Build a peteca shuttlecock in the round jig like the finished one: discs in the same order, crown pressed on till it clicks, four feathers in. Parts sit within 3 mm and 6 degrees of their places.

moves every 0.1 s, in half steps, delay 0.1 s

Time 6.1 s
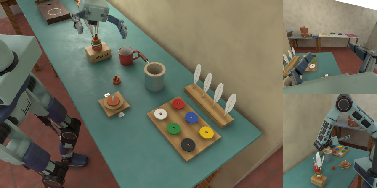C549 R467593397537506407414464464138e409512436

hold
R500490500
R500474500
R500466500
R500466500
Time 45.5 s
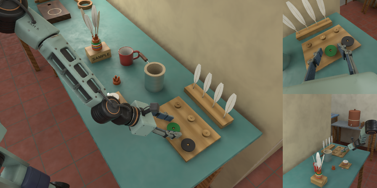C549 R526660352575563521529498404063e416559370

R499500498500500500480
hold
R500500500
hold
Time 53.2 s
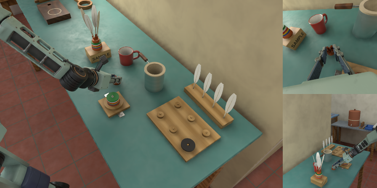C549 R468662415535566566589498454025e381555375

R501468489500506500500
R500458472501516502500
R500456454503526500500
R500454439502532499500
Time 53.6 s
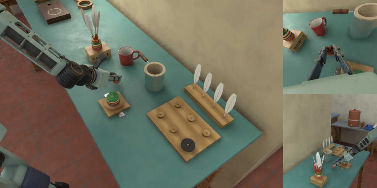C549 R468656412539566565586499450025e379549374

R500452429500534500500
R502454422500532500500e476436473
R501460420500532500500e491430469
R500474429500532500500e500440472
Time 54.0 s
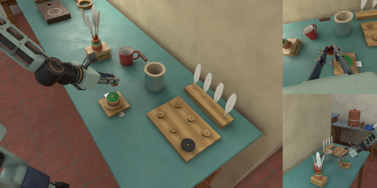C549 R468646397553565554572499430025e371537369

R500488439500530500500e504458479
R501506459500520500500e501488494
R500516477500510500500e498512504
R500514490e498514507
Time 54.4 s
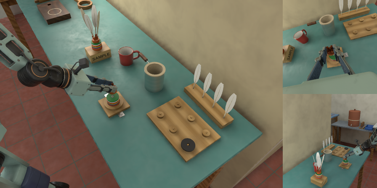C549 R467643384563565543557500418025e371528365

R500506497
hold
hold
hold
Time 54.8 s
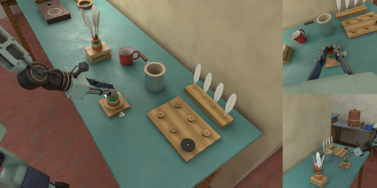C549 R467645383564565542555500417025e371530366

R499506498499502498500e500502500
R499512498497502500500e501504502
R497514500e501508504
R498514501e501512507
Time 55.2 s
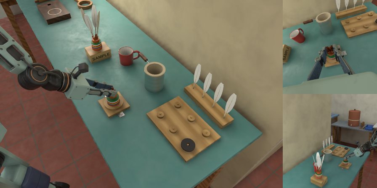C549 R467647382564565541554499416025e371531366

R500516500498500501500e505512506
R500518500e509510505
R499524498495500504500e512510506
R499532498495500507500
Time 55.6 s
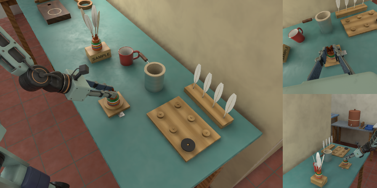C549 R467648382564565541554499416025e372532367

R499538498493500508500
R499546498
R496546498492500509500
R496544498
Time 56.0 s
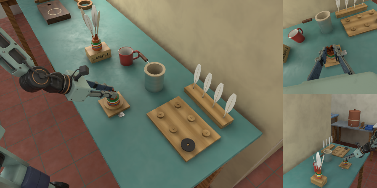C549 R467649383565564541554500416025e373533368

R499532498491498507500
R499520498494498505500
R499506498495500504500
R499494498497500500500
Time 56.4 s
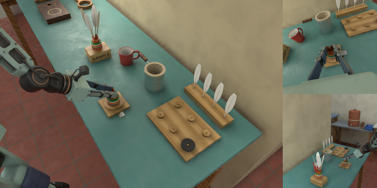C549 R467649383565564541554499416025e372533368

R499492498
R499492498
hold
hold
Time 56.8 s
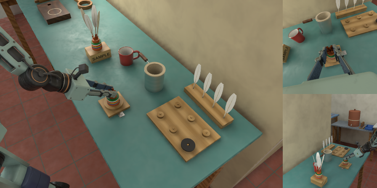C549 R467647382565565541554498416025e371532367

hold
R500504500
R500508500498500501514
R499508498
hold
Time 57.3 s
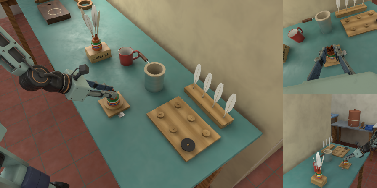C549 R467648382565565540554498416031e371533367

hold
hold
hold
R498478497500500500481
R501456494e510448474
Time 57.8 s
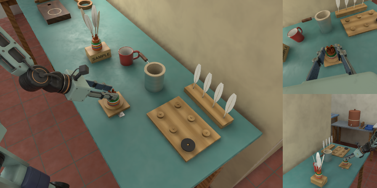C549 R467648382564565540554498416039e371533367

R530446489502498499500e542440472
R568450487500496497500
R597476487500494497500
R607500487
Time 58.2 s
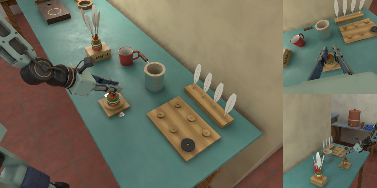C549 R476638380564564542556498417020e379522362

R610516484502496499500
R611516486500494497500
R610518484e608526491
R610516484500496497500e608526481
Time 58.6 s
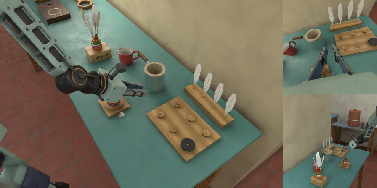C549 R500640377564563544559497419020e401527363

R610516484502496499500e599532480
R608516486502496499500
R608518486500496497500
R606520485500496497500
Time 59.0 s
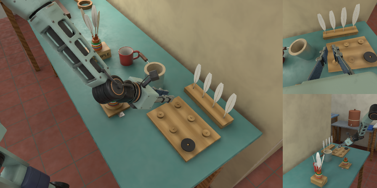C549 R524644373563562546561497421020e423533358

R608522486500496497500
R607524487502496499500
R605526488502494499500
R595526491502496496500
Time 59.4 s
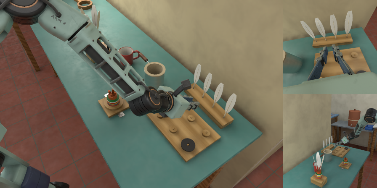C549 R547649369562562549564496423020e440544351

R572526501500498497500
R543524512
R520514512
hold
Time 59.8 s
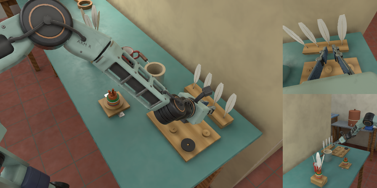C549 R561654369561561550566496425020e451555344

hold
hold
hold
R507508509
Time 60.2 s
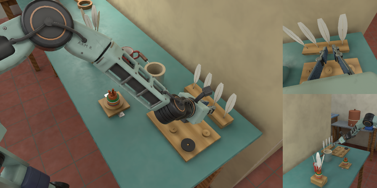C549 R561655370562561550565496424020e451556344

R516514518502500499494
R519518521
R516512518
R514510514499502498500
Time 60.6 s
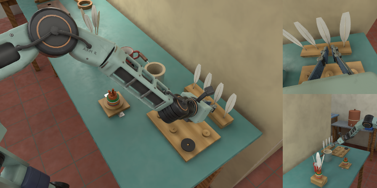C549 R564657373562560550565496425015e453560343

R513508510
R508504507500500500500
hold
hold
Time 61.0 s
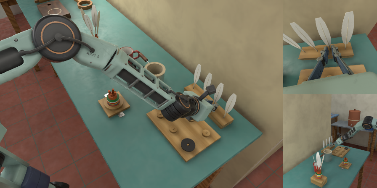C549 R566659375562560550565495424014e454563343

R500500500500500500485
R500500500
hold
hold
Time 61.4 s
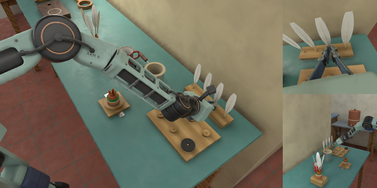C549 R566659375562560550565495424004e454563342

hold
hold
hold
hold
Re496510508
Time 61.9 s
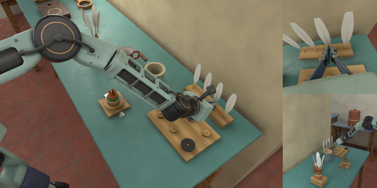C549 R566659375562560550565495424003e454563342

R500502500e483528524
Re476540531
R498502501e472546535
R497504500
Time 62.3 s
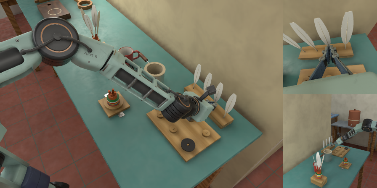C549 R566658375562560550565495424003e451567346

Re473552524
Re470566526
R498506501498500501500e472568520
Re476560511
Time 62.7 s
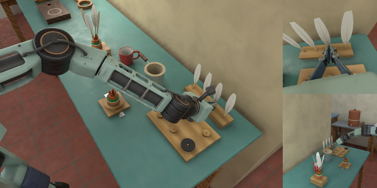C549 R566658375563560550565495424003e445578352

R498492501e482534509
R500472503e487500510
R492450503500502500500
R478442502500506503500
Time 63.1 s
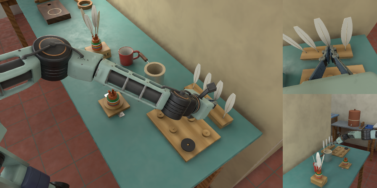C549 R566654375563560550565495424003e441585355

R451444508501514504500
R422452514499520506500
R400464515499522506500
R396472516499522506500e383452552
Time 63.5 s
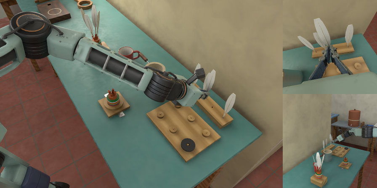C549 R553642378566561543556497417003e429574364

R394478518501522507500e384456541
R392478519501524507500
R391478517501524507500
R391476517499522508500
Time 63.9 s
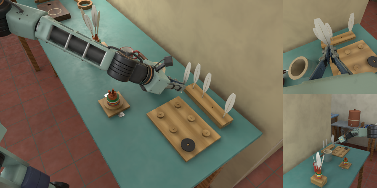C549 R530637382570563533542501409003e404564374

R391476517499522508500
R392476519499524506500
R390478518499524506500
R390478516501522507500
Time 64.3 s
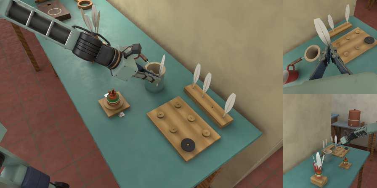C549 R507632386572566521526503403003e382547373

R389484508501522507500
R389492501501524507500
R394504489501524507500
R402518473501524507500
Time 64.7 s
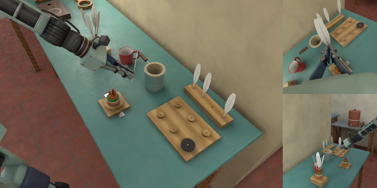C549 R483629387571570510509505401003e373524362

R429530472501520507500
R462534481499512506500e506496498
R489526489e515500503
R498512497498502501500
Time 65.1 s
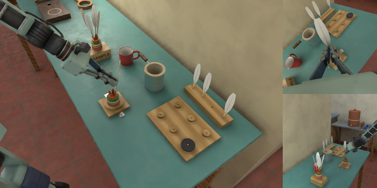C549 R471635383569572502497505400003e371517358

hold
hold
hold
R499504498500504503500
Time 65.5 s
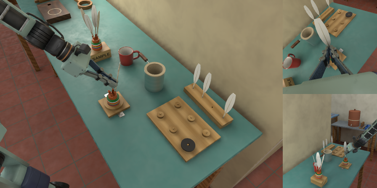C549 R471636382569572501496505400003e373517358

R499508498498506504500
R500510500498504504500
R498512501500502503500
R497514500
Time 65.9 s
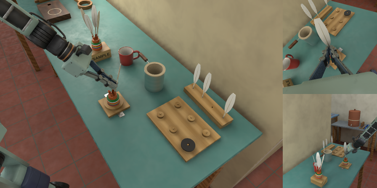C549 R471638382567574498493504400003e377516358

R496516501
R496516501
R496516501
R497510500
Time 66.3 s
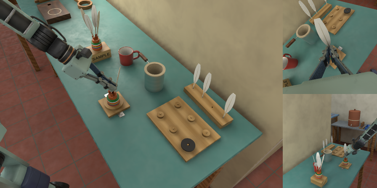C549 R470641382567574498493504400003e376519360

hold
hold
hold
R500500500500500500510
R500500500500500500507
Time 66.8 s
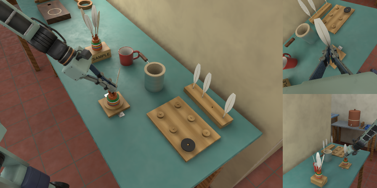C549 R469642382567574498493504400003e375520360

hold
hold
hold
hold
R480492501
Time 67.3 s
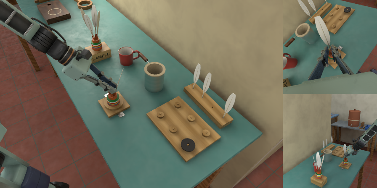C549 R469642382567574498493504400013e375520360

R464476500500502500508
R476444499499502498500
R505416496498504497500
R528400493496506495500
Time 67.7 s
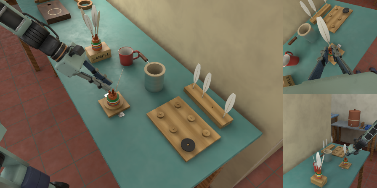C549 R465636383568574498492504400020e374514356

R542400492496506495500
R555406495496506495500
R570414495495508494500
R583434498495508494500e534494491
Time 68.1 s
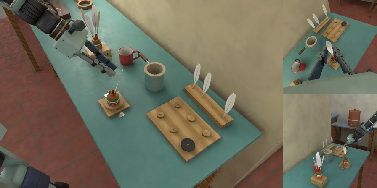C549 R473615381570571493488502401021e383501343

R597452503497506492500
R606474505497506492500
R611490504498506494500
R609508503498506494500
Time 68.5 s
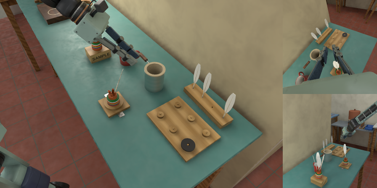C549 R493604381572568487483499401021e392502344

R605522501497506492500
R603538498497506492500
R599552493497506492500
R592564491498504494500e554578542
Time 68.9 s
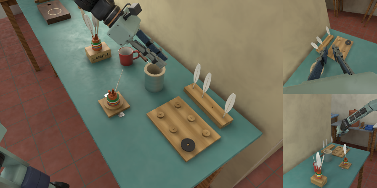C549 R516608380574565481477497403021e406513351

R585570489499504493500e551580536
R581572487499504493500e555582528
R579576484499502496500e557586521
R574580484499502496500e557590514
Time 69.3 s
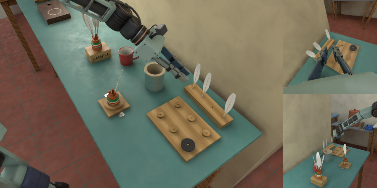C549 R535622377575561476473496404021e419530358

R573582483498504494500
R573582483498504494500
R573582483498504494500
R570580485498504494500
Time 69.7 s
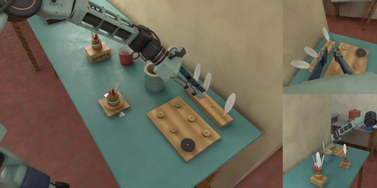C549 R551639373576558472469494405021e433550359

R566574486498504494500
R553556486
R537536489
R519516498
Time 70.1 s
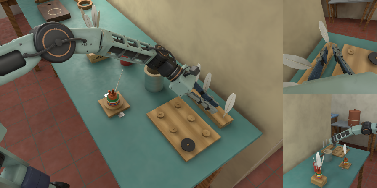C549 R565654369577556468465493406021e445573352

R507508502502498499500
hold
hold
hold
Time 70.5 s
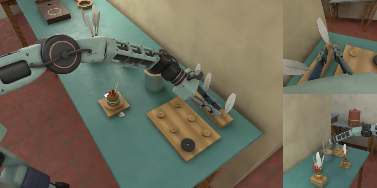C549 R568656369577555469466494406021e447577350

R510506497498500501494
R522512493496500501500
R525516490
R521512491498498501500
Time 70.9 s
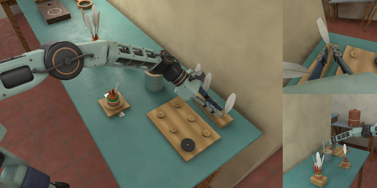C549 R570657368577555468466492406015e450582347

hold
hold
hold
R500500500500500500485
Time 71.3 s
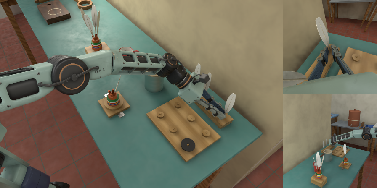C549 R573659367577555468467491406015e452588343

R502500499
hold
hold
hold
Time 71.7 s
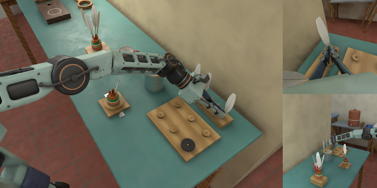C549 R573659367577555468467491406003e452588343

hold
hold
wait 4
R500480500e505470503
R500460503
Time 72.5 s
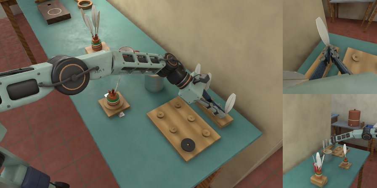C549 R573659367577555468467491406003e452588343

R488448507500498500500
R475448510500496500500
R453442512498492501500
R436438512498488504500
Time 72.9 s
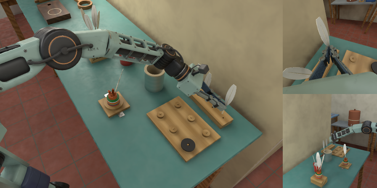C549 R570647368578555470470492405003e450571348

R423434512497484505500
R417436512494482505500
R413442513494482505500
R410446512495484504500
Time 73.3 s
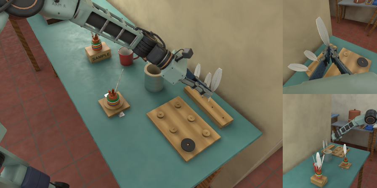C549 R553633372580557480483489402003e435545356

R409450514495486504500
R406454513495486504500
R404458515495486504500
R403458516495486504500
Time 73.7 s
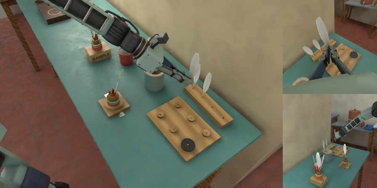C549 R533622375580559488495487401003e417527358

R403460516495488504500
R403462516497488502500
R401462517497488502500
R401462517495486504500
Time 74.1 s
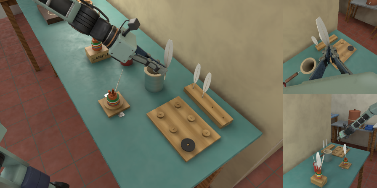C549 R511614379580560496506485401003e400514354

R401464517495484504500
R401464517497484502500e446450448
R401468517497484502500e452456449
R400476518494484502500e461460447
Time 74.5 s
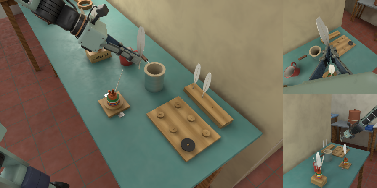C549 R490606383578562504518484403003e387502344

R407506518495480504500e464478467
R416542516495478504500
R440576514495480504500
R462596510495482504500
